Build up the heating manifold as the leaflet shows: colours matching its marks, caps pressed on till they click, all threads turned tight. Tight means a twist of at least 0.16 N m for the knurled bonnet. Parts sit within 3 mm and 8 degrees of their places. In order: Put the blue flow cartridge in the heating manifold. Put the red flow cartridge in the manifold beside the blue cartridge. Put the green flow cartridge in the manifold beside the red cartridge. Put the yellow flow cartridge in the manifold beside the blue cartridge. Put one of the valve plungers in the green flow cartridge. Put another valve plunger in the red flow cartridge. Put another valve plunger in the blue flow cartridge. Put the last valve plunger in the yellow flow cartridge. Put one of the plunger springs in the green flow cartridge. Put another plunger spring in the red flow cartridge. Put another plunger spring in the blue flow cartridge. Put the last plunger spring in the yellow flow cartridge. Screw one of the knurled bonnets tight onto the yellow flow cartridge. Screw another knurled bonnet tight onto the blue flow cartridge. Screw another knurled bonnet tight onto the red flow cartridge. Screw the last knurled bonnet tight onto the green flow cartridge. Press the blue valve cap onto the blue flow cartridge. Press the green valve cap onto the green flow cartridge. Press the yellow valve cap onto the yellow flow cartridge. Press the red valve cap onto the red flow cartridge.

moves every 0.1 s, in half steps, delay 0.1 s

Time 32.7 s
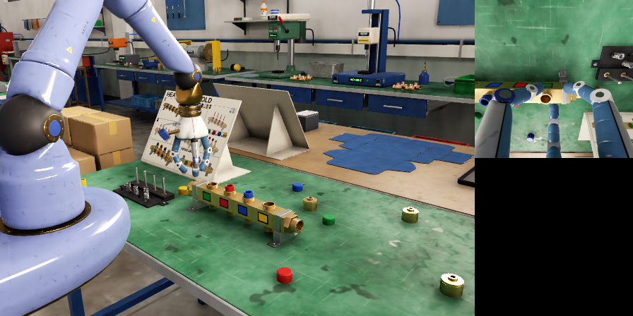C517 R465592525500600500472500596037t500473646i523513646m477513646e428474479

R400510530e448500513
R401508531
R401508531
R401508531
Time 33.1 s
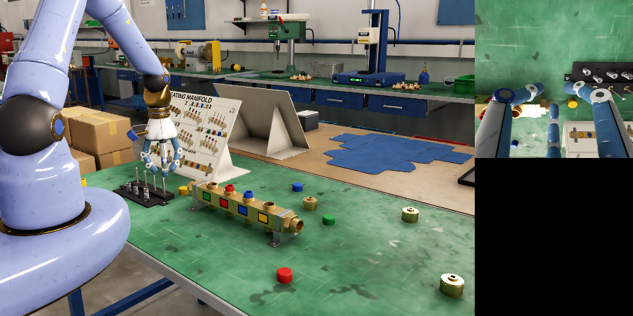C517 R443594532500600500472500596038t500473646i523513646m476513646e417473482

R401510531
R401510531
R400508530
R399508531
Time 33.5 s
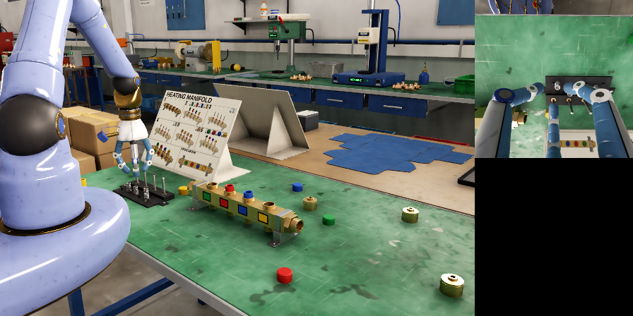C517 R421596539500600500472500596038t500473646i523513646m476513646e407475484

R401508531
R401508531e445520513
R401510531
R401510531
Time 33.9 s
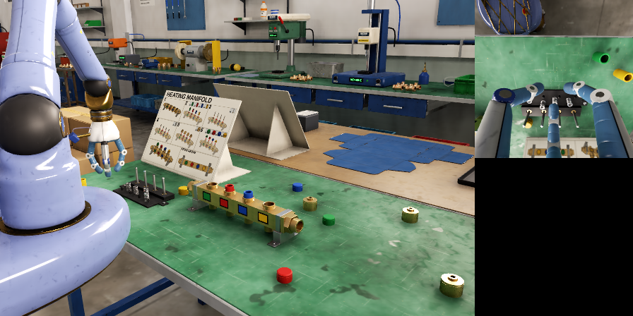C517 R399598546500600500472500596038t500473646i523513646m476513646e395479487

R404510530
R412516527
R427526522
R451532514
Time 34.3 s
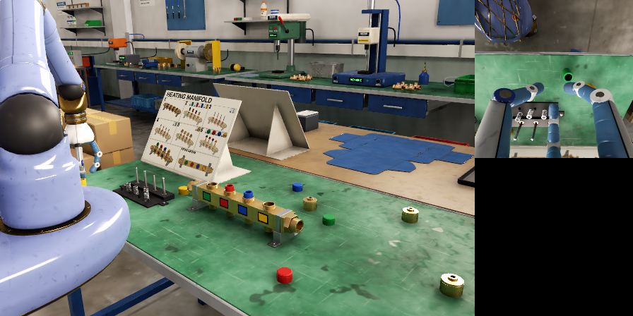C517 R379601552500600500472500596038t500473646i523513646m476513646e384485490

R476532507
R491526504
R497514501
R500506500
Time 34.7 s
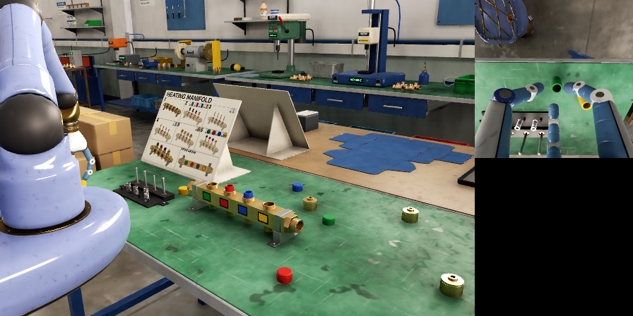C517 R374607554500600500472500596038t500473646i523513646m477513646e381491493

R501502498
hold
hold
R501512507t500502500i498499500m502499500
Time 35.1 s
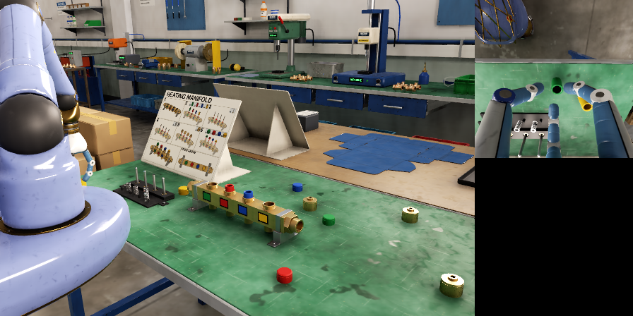C517 R374608554500600500472500596038t500473646i523513646m476513646e381491493

R500526512t500504500i496498500m504498500
R499534511
R500532504t500504500i496498500m504498500
R501520503t500504500i496498500m504498500
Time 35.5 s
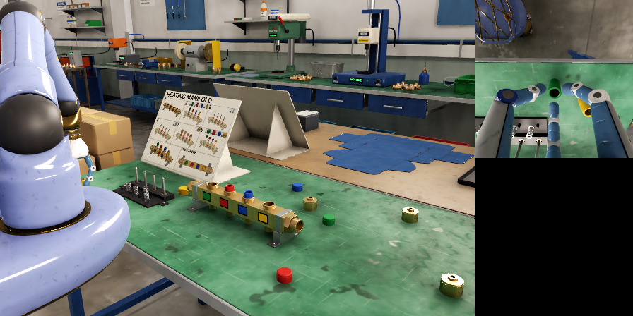C517 R374614556500600500472500596030t500477646i520512646m480512646e380495496

R499510502t500504500i496498500m504498500
R500504500t500504500i496498500m504498500
Rt500504500i496497500m504498500
Rt500499500i501500500m501499500
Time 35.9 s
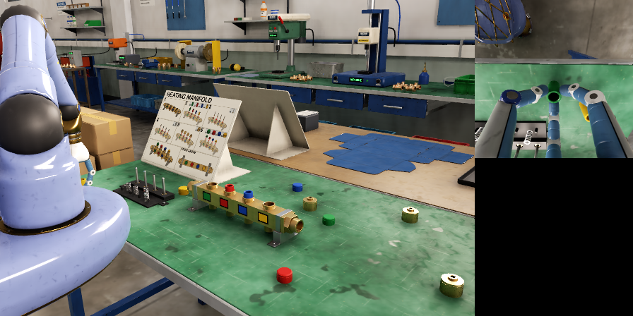C517 R374616556500600500472500596021t500482646i516510647m484510647e380497497

Rt500504498i494496497m505497497
Rt500509495i488493493m511493493
R500498500t500511495i486492492m513492493
R504490497t500508497i489494495m510495496
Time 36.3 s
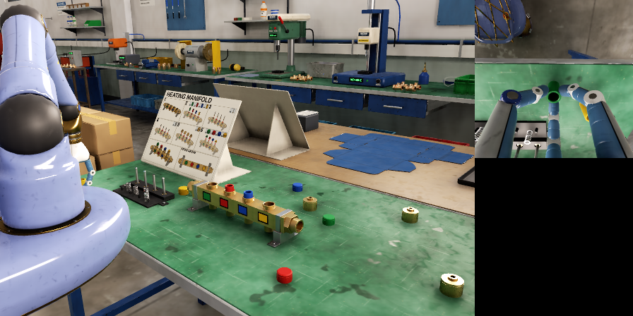C517 R374616556500600500472500596018t500482646i515508646m485508646e380497497

R511480497
R529472493m510495495
R550468488m510494495
R570470484498502499500e530468487
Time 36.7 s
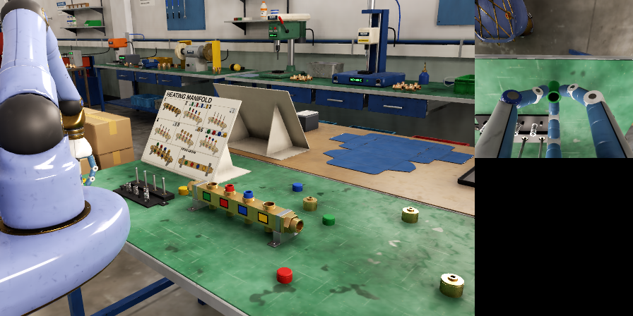C517 R378611555500600501472499596018t500483646i515509646m485509646e382494496

R585474478e536468488
R595478476
R600478475t500508496i489494494m510494494
R601478473t500509496i488493494m511493494
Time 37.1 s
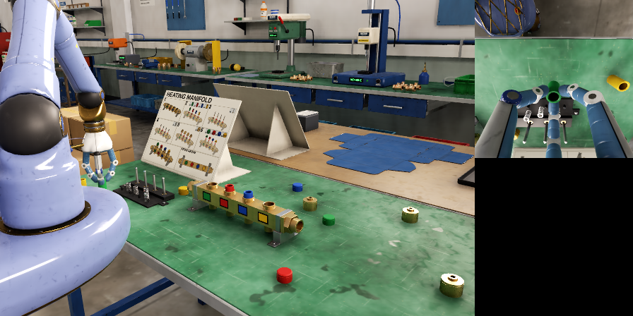C517 R397606550500600500472500596018t500483646i515509646m485508646e391487493

R600478475t500510495i487493493m512493493
R600478475t500508496i490494494m509495495
R601480473
R601478473t500507497i490494495
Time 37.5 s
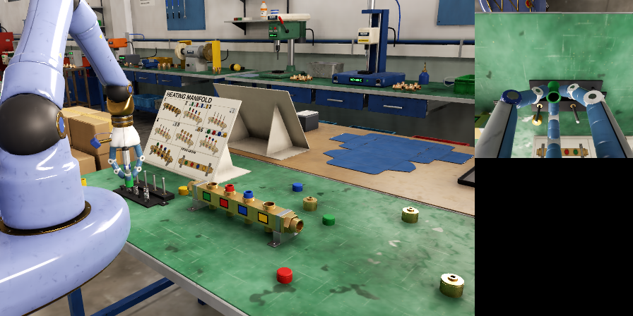C517 R419601544500600500472500596018t500483646i515509646m485508646e403481490

R603478474500500500500m510494495
R600480475e543490487
R602478476
R600478475
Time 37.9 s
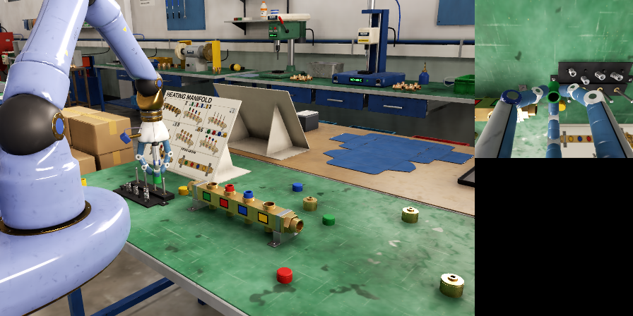C517 R441597539500600500472500596018t500483646i515509646m485508646e415477487

R603480474
R602480476
R597480476
R588484477
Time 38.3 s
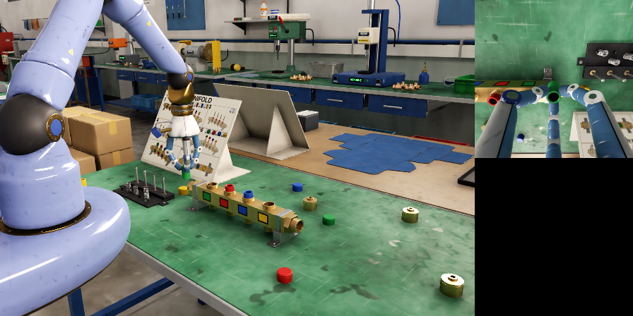C517 R464592533500600500472500596018t500483646i515509646m485508646e425477484

R575490479
R553500486
R534510491
R515510497
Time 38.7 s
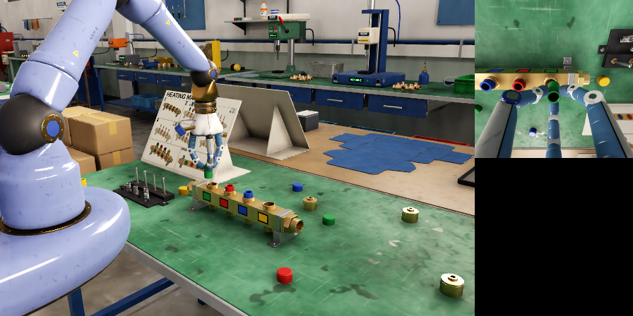C517 R478591529500600500472500596018t500483646i515509646m485508646e434478482

R505508498
hold
hold
R500500500
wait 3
